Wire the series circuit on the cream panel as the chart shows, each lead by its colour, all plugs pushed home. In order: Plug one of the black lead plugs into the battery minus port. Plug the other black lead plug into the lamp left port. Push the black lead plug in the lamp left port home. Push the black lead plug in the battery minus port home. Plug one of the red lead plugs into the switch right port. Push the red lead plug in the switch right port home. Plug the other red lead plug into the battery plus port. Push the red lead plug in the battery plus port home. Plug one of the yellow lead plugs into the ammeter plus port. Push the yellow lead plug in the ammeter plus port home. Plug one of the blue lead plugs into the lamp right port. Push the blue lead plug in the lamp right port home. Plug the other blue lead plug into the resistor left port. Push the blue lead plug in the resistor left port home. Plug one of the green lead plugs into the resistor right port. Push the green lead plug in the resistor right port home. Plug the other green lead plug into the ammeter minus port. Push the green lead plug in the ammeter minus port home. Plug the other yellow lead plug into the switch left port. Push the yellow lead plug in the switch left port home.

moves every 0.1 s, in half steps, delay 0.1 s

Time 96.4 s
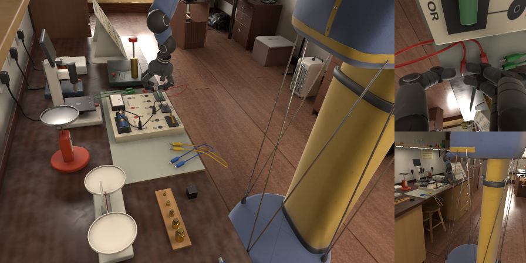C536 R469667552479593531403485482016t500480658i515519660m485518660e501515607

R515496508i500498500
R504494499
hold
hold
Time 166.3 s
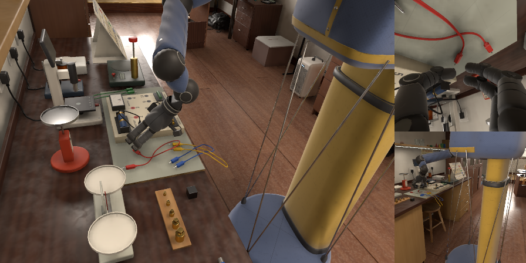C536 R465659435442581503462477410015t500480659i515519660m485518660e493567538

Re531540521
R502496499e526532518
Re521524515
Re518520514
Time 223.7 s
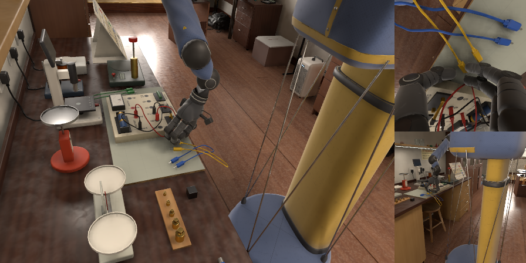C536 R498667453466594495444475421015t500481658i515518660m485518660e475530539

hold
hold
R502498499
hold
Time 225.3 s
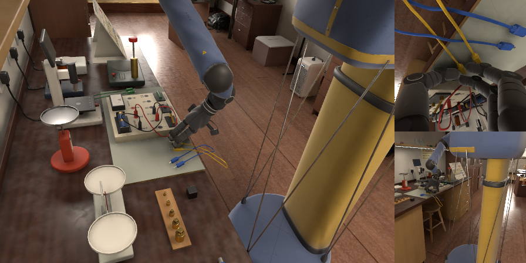C536 R498668452446584504450472418003t500488658i515519660m485507660e477542515

Rt500504500
R502496499t500501499i500498500m500498499
R502490499t500505496i500494498m500494497e494490502
R502482499t500509494i500490496m500490495e488474493
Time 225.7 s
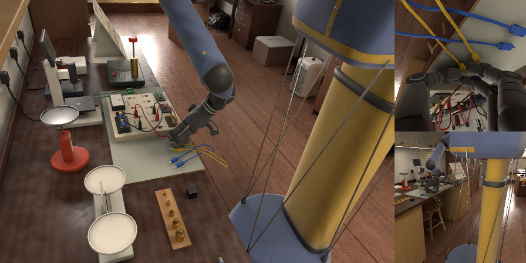C536 R498668452446584504450471418000t500490658i515519660m485505659e477541514

R501472498500496500500t500507496i500492497m500493497e483452482
R499466498500490500500t500505497i500493497m500496498e479438485
R498462499500486500500t500506497i500492496e481444507
R499466502500486500500t500505497i500493497e485458527
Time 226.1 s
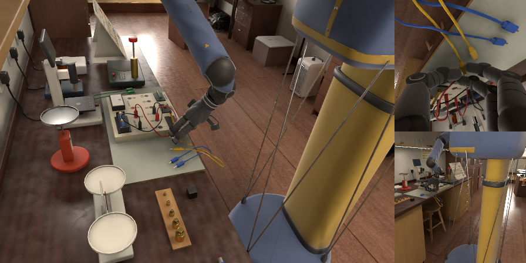C536 R498662451445584500455471415000t500491657i515518660m485502658e473531511

R499478502500490500500e493476527
Rt500506497i500493497
hold
hold
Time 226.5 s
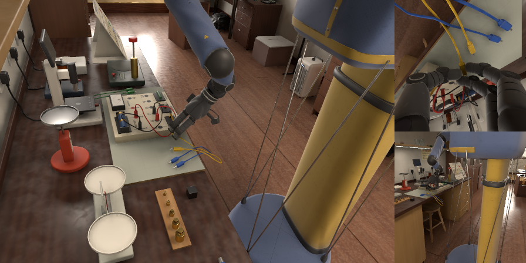C536 R497659452445584498459471414000t500491658i515518660m485502659e472528513

R485500483502496501500i500492496m500496498
R465504470503492503500
R452506461504488507500
R450504460505484509500t500508495i500490495m500494496e498496515
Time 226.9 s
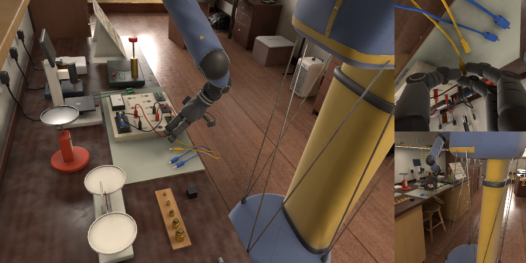C536 R490660447444582497464472411000t500491658i515518660m485502659e472527513

R449504458507482509500t500510494i500489494m500493496e501506525
R448506462507482509500t500511493i500488494m500492495e502512537
R451508466505484509500t500513492i500486493m500491495e503510532
R450508468504486507500t500514491i500485492m500490494e500496521
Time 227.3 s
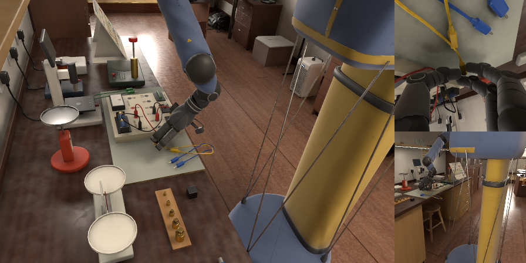C536 R479662439439579494477475406000t500491658i515518660m485501658e473530517

R452512476504490505500e496492522
R456516485t500514491i500484491e498498530
R467518493e498498523
R476516494498498501500i500483491
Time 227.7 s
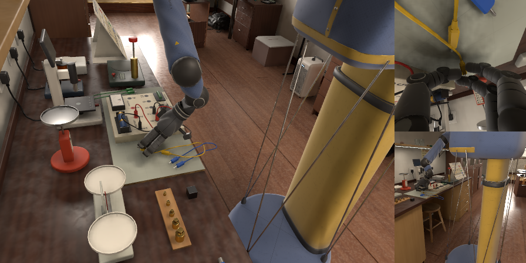C536 R469666436438578493481477405000t500492658i515519661m485501658e473531521

R486510495
R497500497t500513492i500484492
R502492499t500510494i500487493m500494496
R504486499t500506497i500490495m500497498
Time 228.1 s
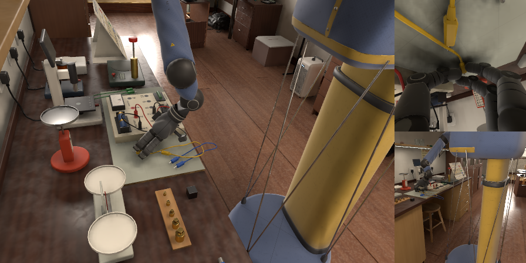C536 R467667435438578492482476405000t500491658i515518660m485501659e473530521

R504476499
R506468500t500507496
R508462500t500507495e496486509
R510460499e495486505
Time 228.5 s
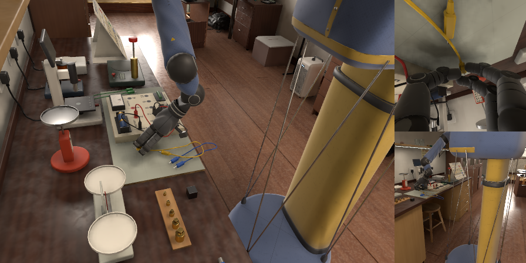C536 R468662436438578492482476405000t500491659i515518660m485501659e472528523

R508472498t500508494m500495497
R506488498
Rt500507495m500496497
Rm500496498
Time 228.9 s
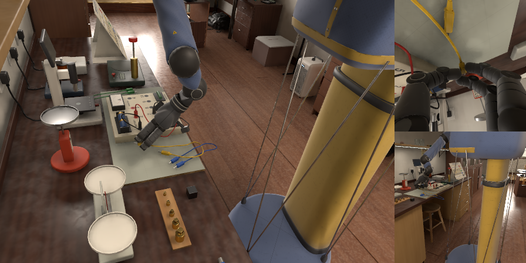C536 R469658436438578492482476405000t500491659i515518660m485501659e472527523

hold
R505484503506498498500
R509458510513492496500
R515436517530482490500t500508495m500495497e487448475
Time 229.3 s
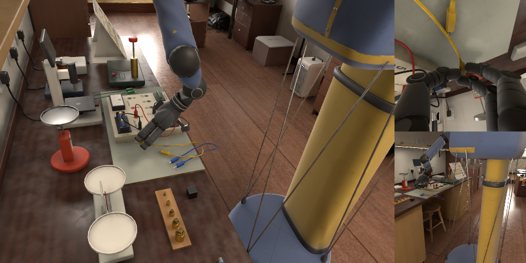C536 R469655437439579494484480403000t500491659i515518660m485501659e472525523

R520424521554468479500t500510494i500489494m500494496
R521426525571456470500t500511492i500488493m500493495
R526440534575452463500t500513492i500486493m500492495e488422433
R533458543571450457500t500514491i500485492m500491494e492406419
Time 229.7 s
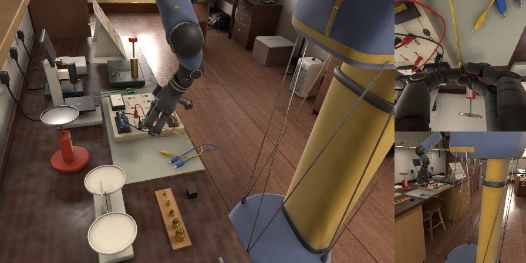C536 R474641443454588514513522403000t500491658i515518660m485501659e468510512

R536472546568450452500t500515489i500484491m500490493e499378390
R539484549565450449500e512370362
R539494550561450444500t500515489e523402367
R536508548558450438500
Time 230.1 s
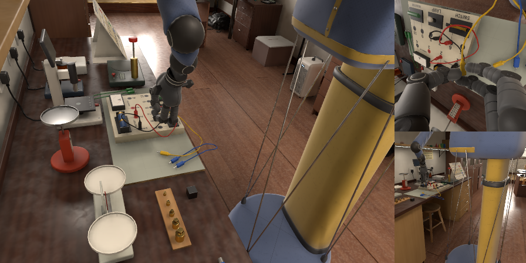C536 R482639454475588541558548434000t500492658i515518660m485500658e470486487

R529526546554452433500i500483491
R519550538546460435500e523558427
R500560523535468447500e526568429
R494558508523478463500e524568444
